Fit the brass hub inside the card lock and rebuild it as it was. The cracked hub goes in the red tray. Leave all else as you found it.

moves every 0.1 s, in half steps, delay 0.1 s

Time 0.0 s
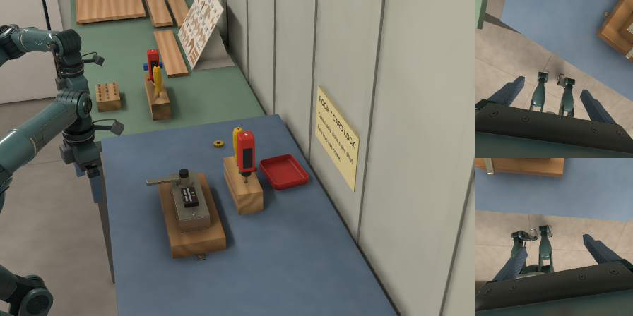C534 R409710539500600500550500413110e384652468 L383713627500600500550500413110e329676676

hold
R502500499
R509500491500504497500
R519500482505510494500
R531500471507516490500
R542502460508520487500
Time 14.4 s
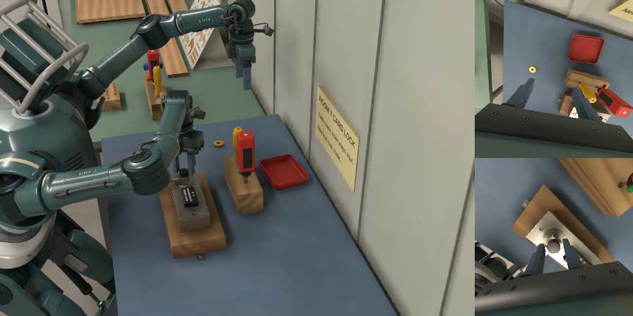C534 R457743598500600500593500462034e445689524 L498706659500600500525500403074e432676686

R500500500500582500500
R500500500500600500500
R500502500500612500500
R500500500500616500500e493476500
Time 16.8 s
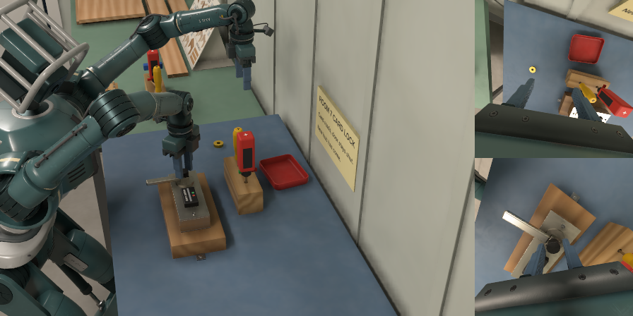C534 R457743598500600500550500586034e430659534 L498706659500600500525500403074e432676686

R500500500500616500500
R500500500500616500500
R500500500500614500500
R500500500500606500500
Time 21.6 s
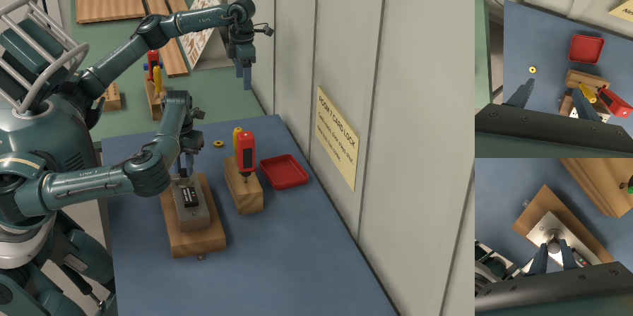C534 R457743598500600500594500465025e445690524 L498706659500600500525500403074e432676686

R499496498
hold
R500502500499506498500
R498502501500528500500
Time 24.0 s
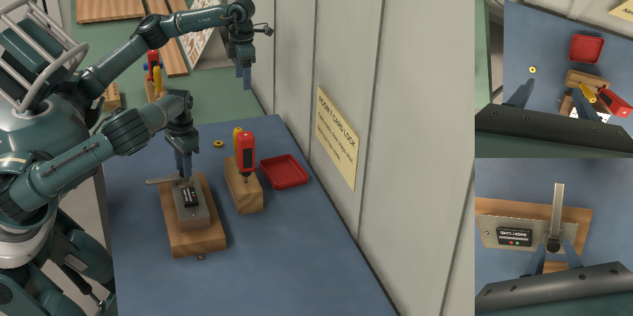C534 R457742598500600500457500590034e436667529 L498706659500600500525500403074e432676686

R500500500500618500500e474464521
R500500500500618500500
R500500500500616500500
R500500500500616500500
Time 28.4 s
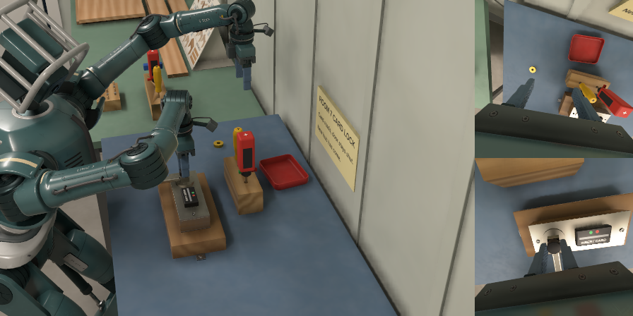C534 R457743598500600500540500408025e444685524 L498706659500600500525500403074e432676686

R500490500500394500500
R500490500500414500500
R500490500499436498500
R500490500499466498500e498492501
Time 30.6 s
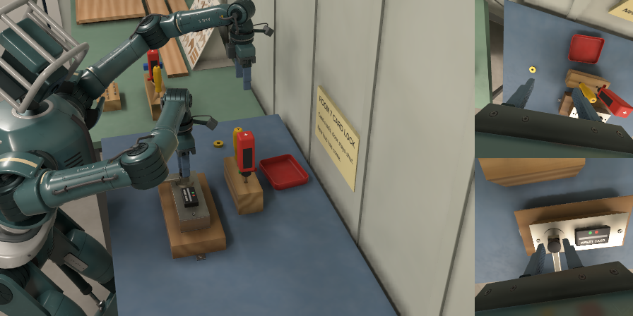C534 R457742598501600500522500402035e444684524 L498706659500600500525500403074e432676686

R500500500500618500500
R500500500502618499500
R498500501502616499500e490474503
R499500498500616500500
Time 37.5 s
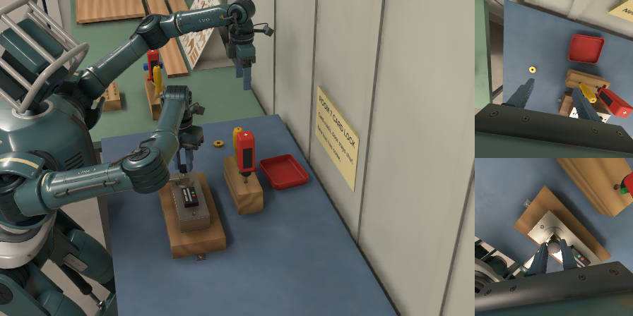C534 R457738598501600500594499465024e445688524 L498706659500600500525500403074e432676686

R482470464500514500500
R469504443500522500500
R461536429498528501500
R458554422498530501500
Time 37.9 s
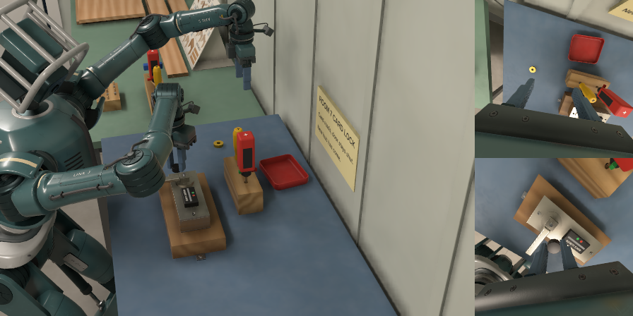C534 R452735589501600500589499454024e443685517 L498706659500600500525500403074e432676686

R457556423500530500500
R458556424500530500500
R459558426498528501500e475520427
R459560426498528501500e470520428
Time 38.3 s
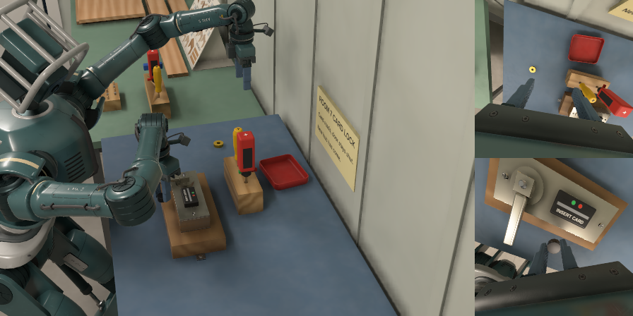C534 R444746575501600500578499437024e440690500 L498706659500600500525500403074e432676686

R459558426500528500500
R461560429500528500500
R467560440500524500500
R479556464500514500500
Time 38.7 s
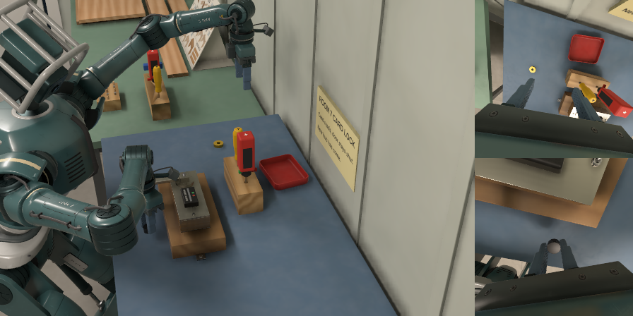C534 R435759559501600500563499423024e433696484 L498706659500600500525500403074e432676686

R492548486500506500500
R500540497
R500530500
R500514500
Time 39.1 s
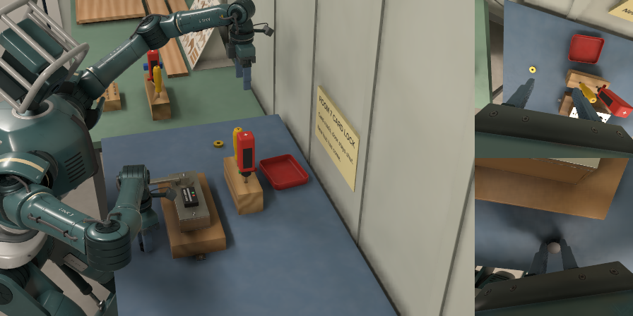C534 R432770554501600500558499418024e430702480 L498706659500600500525500403074e432676686

R500506500
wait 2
R500502500
R500500500498500501513
hold
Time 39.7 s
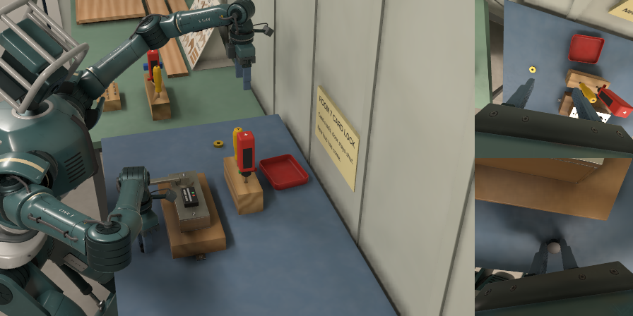C534 R432771554501600500558499418024e430703480 L498706659500600500525500403074e432676686

hold
hold
R500494500
R500476500
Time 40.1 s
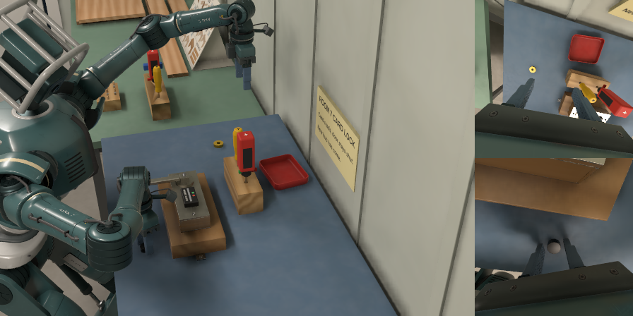C534 R432771554501600499558499418037e431703480 L498706659500600500525500403074e432676686

R502454503
R510438517502504499500e504460512
R520432535502508499500e515454531
R532438558500514497500
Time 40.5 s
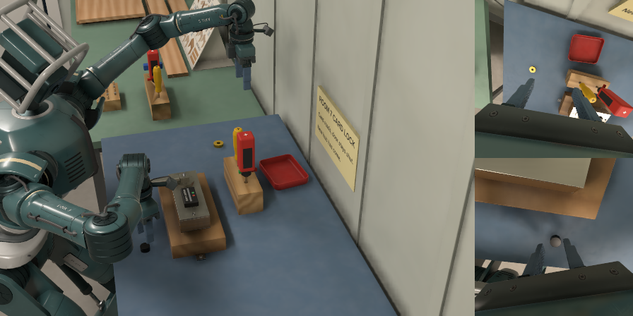C534 R434760556501600500556499417037e431698481 L498706659500600500525500403074e432676686

R539444575500518497500
R545446583500520497500
R546448585502522496500
R546448585502522496500
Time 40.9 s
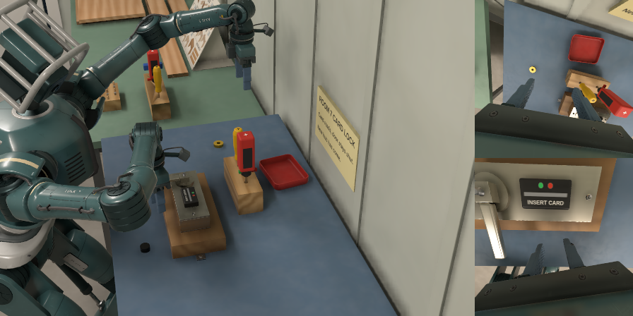C534 R442748572503600500544498410037e438690495 L498706659500600500525500403074e432676686

R546448585502520496500
R546450581503520498500e511468581
R542454576503520498500
R534462562502516496500
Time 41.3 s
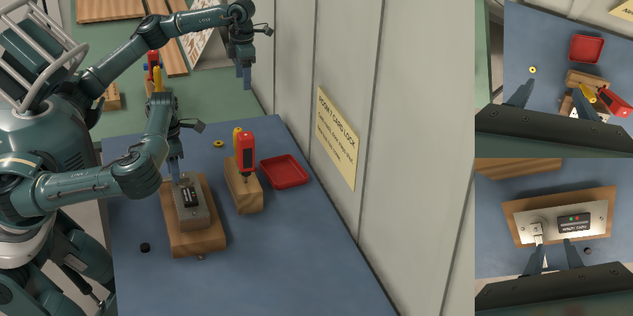C534 R452737590505600500530499404037e442683513 L498706659500600500525500403074e432676686

R524472544502510496500
R512486523
hold
R502500499500500500500
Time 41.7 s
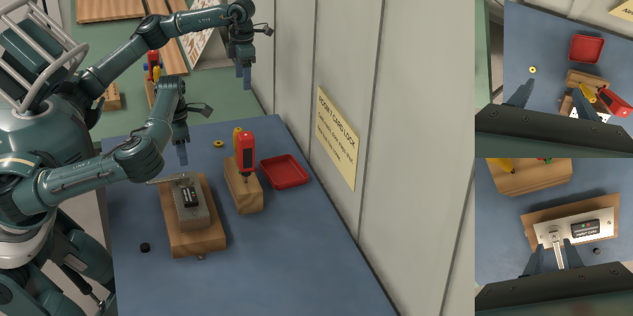C534 R456732598507600501523499403037e442680523 L498706659500600500525500403074e432676686

hold
hold
hold
R499522498
R499546498503502500500
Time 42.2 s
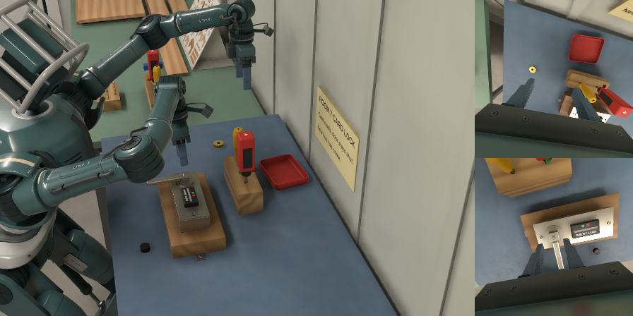C534 R457732598507600501523499403037e442680523 L498706659500600500525500403074e432676686

R499558498
R500556500
R500544500
R500532500
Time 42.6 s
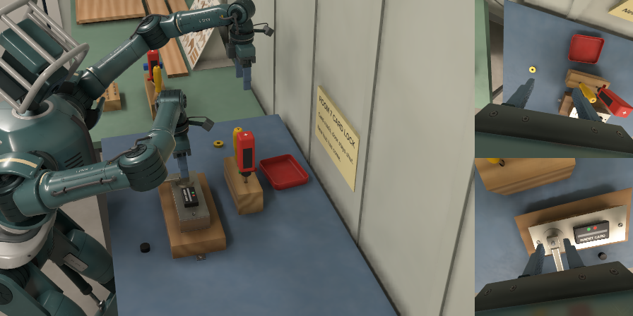C534 R457743598507600502522500403037e444686522 L498706659500600500525500403074e432676686

R500518500
hold
hold
R500498500500500500462
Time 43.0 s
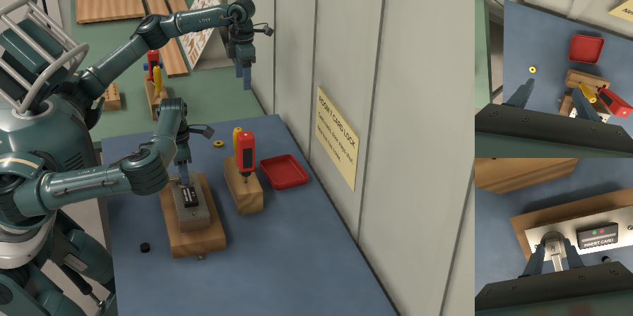C534 R456747598507600502523500403037e445688522 L498706659500600500525500403074e432676686

hold
hold
hold
hold
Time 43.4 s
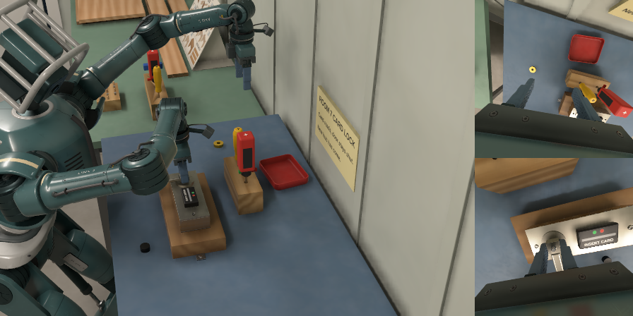C534 R456747598507600502523500403023e445688522 L498706659500600500525500403074e432676686

hold
R500480500 L500500476
R500456500 L501498447
R500440500 L502496420
R499438498500502500500 L503496404
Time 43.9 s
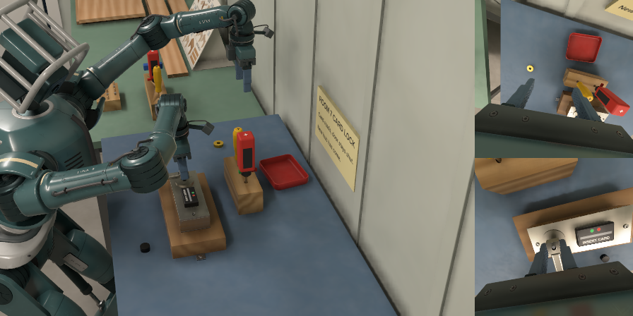C534 R456743598507600502523500403023e444686522 L498706654500600500525500403074e433675684

R491452491500510500500 L503498394
R483470483501524502500 L503498392
R472500471501542502500e490482473 L502496390e524484431
R459528460501558504500e492490464 L502496393
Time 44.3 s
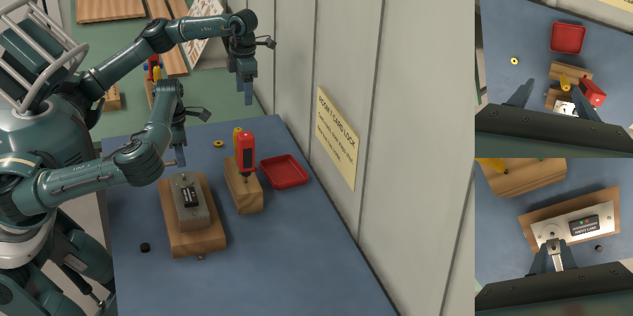C534 R455733597507600502517501401023e442681520 L498706635500600500525500403074e439673672

R448550449501574504500e492498454 L503496394
R441560442501584504500e489502451 L503498402
R438564438500590503500 L502500420
R437564440500592503500 L501500443
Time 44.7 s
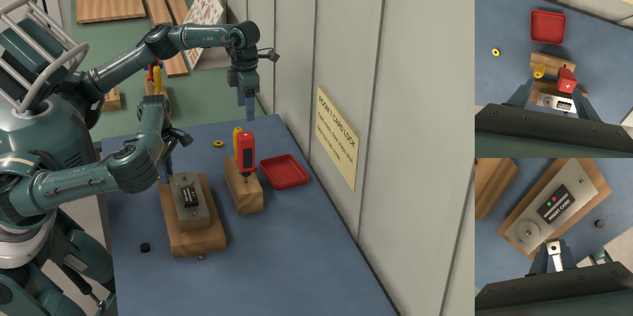C534 R444742586505600500463502407023e440679511 L499705610500600500525500403074e443671656

R438564441500592503500 L502498472
R438564441500590503500
R447558450498578501500
R460552462500560500500
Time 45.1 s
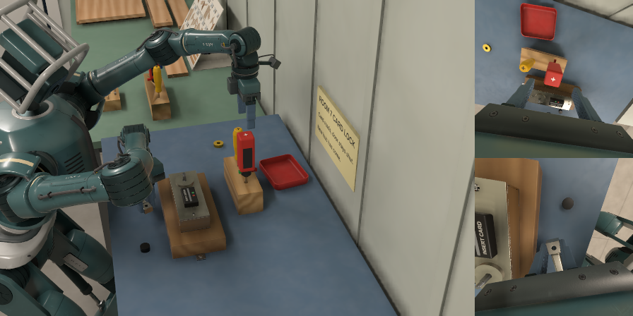C534 R431756573503600497413501450023e438681502 L499705602500600500525500403074e444671649

R478552479500534500500e505516496
R491550491500514500500
R499542498
R500530500
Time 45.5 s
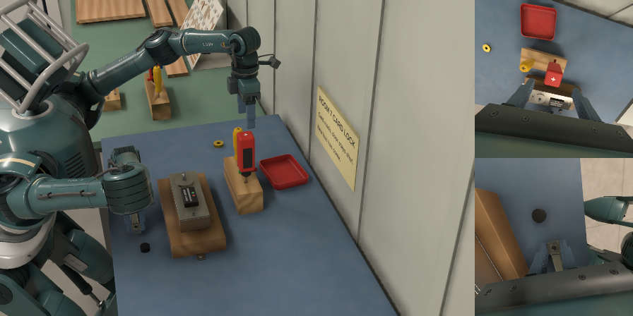C534 R425768567502600496403501477023e439685501 L499705602500600500525500403074e444671649

R500516500
hold
hold
L497520500500504500500
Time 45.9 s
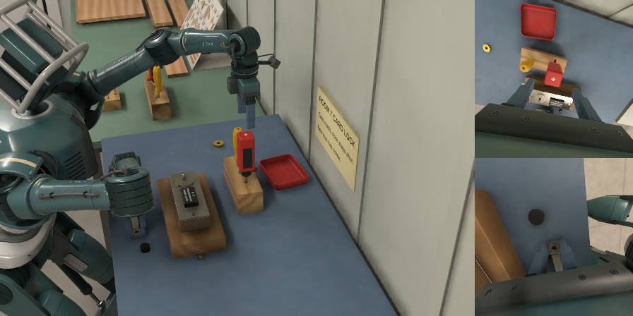C534 R425771567502600496403501477023e440687502 L499704602500600500525500403074e444671649

L494540499500508500500
L496560501500508500500
L500572500
L500578500
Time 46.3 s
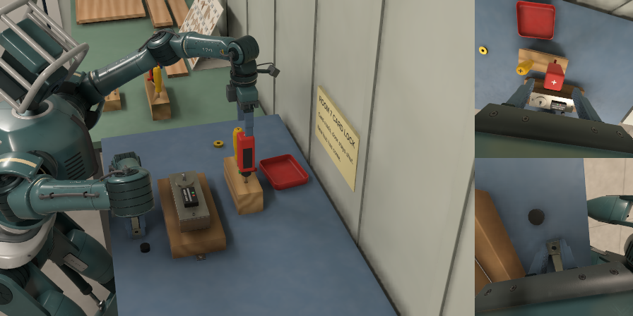C534 R425771567502600496403501477023e440687502 L498712602500600500521500402074e445674653

L500576500
L500564500
L502552499
L500540500
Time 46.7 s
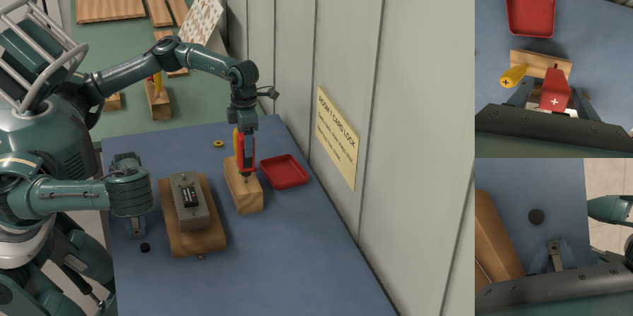C534 R425771567502600496403501477023e440687502 L498728602500600500520500402074e447681657

L501528502
L501514502e500498500
L502504499
hold
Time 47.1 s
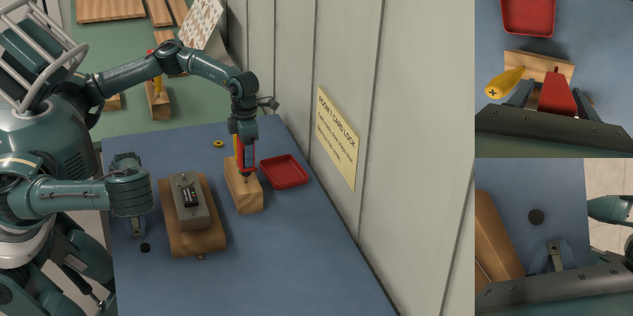C534 R425771567502600496403501477023e440687502 L498734602500600500520500402074e448683658

L500500500500500500460
L500500500500500500460
L500500500500500500460
L500500500500500500460
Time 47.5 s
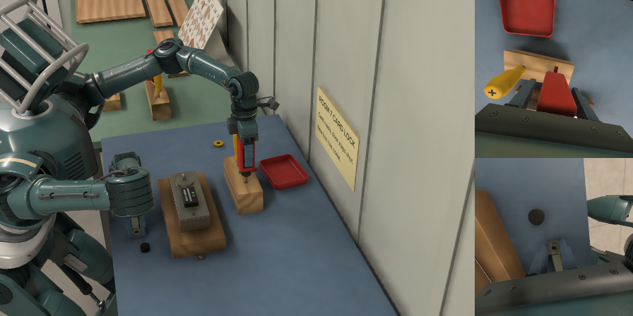C534 R425771567502600496403501477023e440687502 L498734602500600500520500402064e448683658

L500500500500500500460
L500500500500500500460
L502500499500500500490
L502500499500500500490
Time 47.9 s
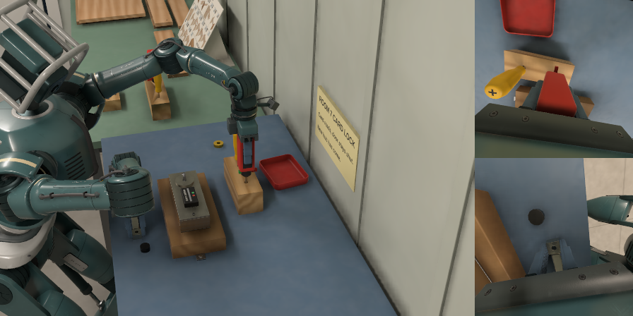C534 R425771567502600496403501477023e440687502 L498734602500600500520500402042e448683658

L500500500500500500490
hold
hold
hold
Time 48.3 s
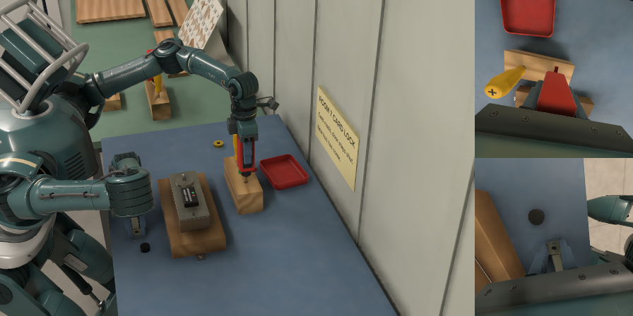C534 R425771567502600496403501477023e440687502 L498734602500600500520500402042e448683658

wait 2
R500502500 L502478499
R500500500500500500515 L502454499
L500434500
L498428501
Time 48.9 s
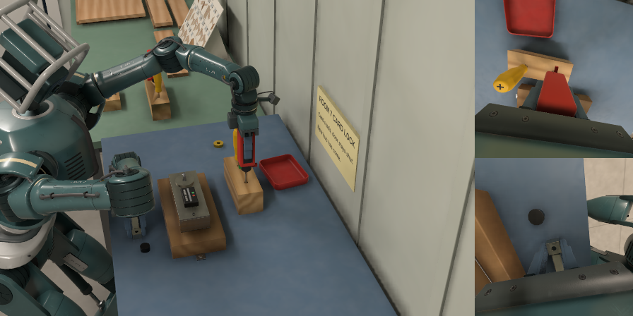C534 R425771567501600496403501477030e440687502 L498729602500600500520500402042e448681657

L498428501500498500500
L496434498500494500500
L492450499500482500500
R500496500 L487468502500468500500
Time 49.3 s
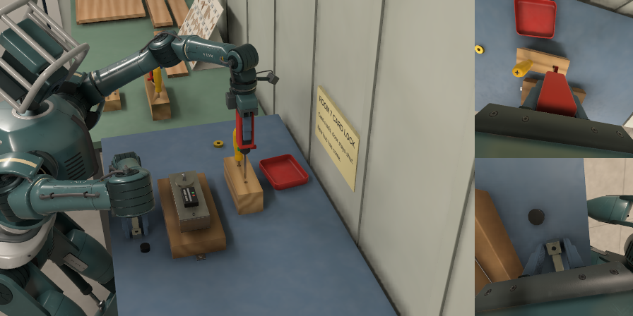C534 R425771568501600496403501477038e440687502 L498715602500600500522500403042e446675654

R500476500 L485484503500462500500
R500456500500498500500 L484490502500460500500
R504446505503488498500 L482494503500456500500
R505444511505478494462 L478494504500448500500e487484517
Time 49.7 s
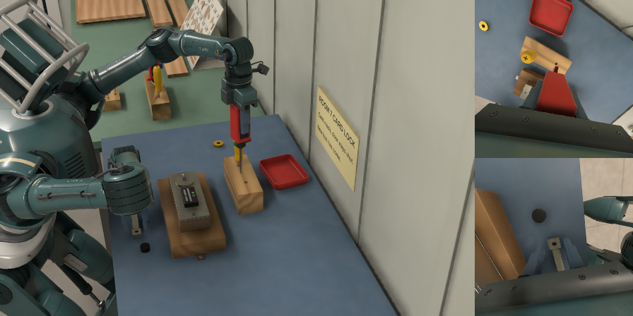C534 R425764568502600497403501476038e439684500 L494711602500600500550500414042e444672655

R508452514507472493500 L471496504500428500500e484478522
R510464517507466490500 L462494505500410500500e481476526
R512470521508458487500 L459494505500400500500e477476526
R515470524507452485500 L459496505500398500500e475474523
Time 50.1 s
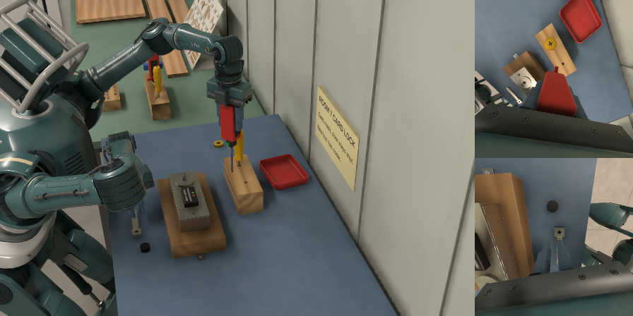C534 R427756570507600502410508458014e436679498 L489710603500600500584500446042e441668660

R516466526507446483500 L459496505500396500500e474472521
R518464529508442480500 L459494505500398500500e472470520
R518464529507442475500 L459494505500398500500e471470518
R518464529506442474500 L459494505500398500500e469470515
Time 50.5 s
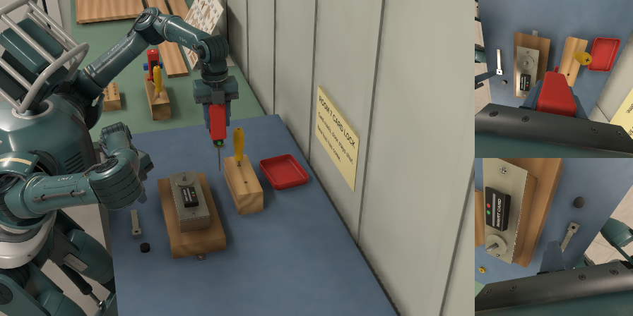C534 R430748576517598512434521428000e434678497 L480710604500600500598500519042e435662664

R518462529502442472500 L459494505500398500500e466470515
R517462530499442471500 L457494506500396500500e464468511
R517462530498444470500e491482501 L457494506499398498500e463466510
R518462529497444465500 L459496505500398500500e460464506
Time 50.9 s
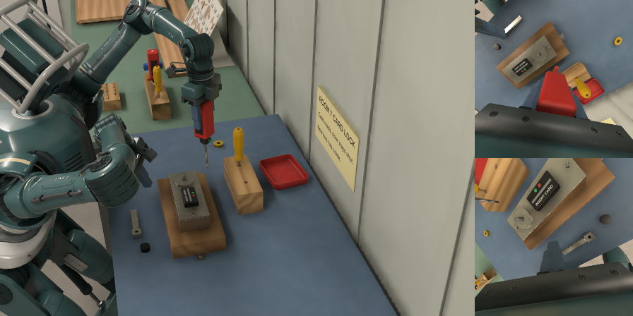C534 R434740582529592524476532408000e433675496 L471709605500600500558500581042e428656667

R518462529496446464500 L459494505500398500500e457464502
R518462529494448465500 L459494505500398500500e460468502
R517460530492448461500 L459494505500400500500e472484513
R517460527489450461500 L462496505498406501500e484498519
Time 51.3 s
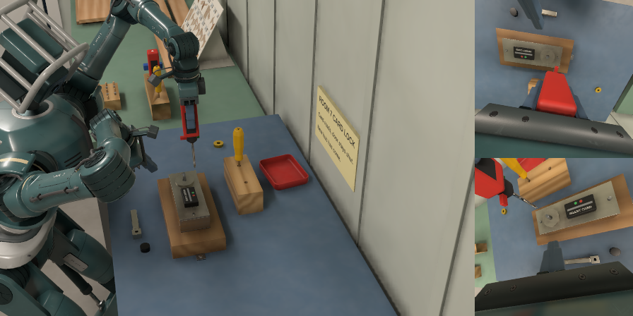C534 R439731589541583537528527408000e431672496 L461708607500600500477500597042e420648668

R517462527489454461500 L471496504498424501500e490502517
R516464526489458461500 L478496501500446500500e498504514
R512470521491466467500 L488496501500470500500e503504508
R508478514492476476500 Le502504503
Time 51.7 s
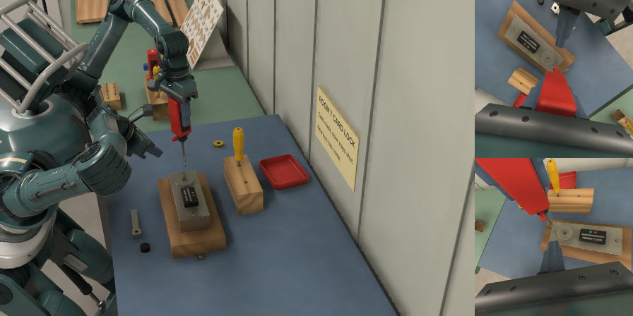C534 R442723595550573546562507422000e430669497 L455708607500600500433500575042e417648672

R505490506496488488500
hold
R500500500
hold
hold
